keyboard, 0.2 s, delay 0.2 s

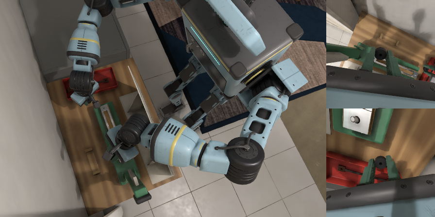R -175 1202 419, 1 100 -1, -61 0 -79, 25. L -53 1006 153, -35 91 -24, -56 0 83, 25. Base. Camera 1264, 12 94 31, 99 -12 0

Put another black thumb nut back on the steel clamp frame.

R> d19 r19 s11 x25 L> d9 f25 w4 i4 q4 l5 x25
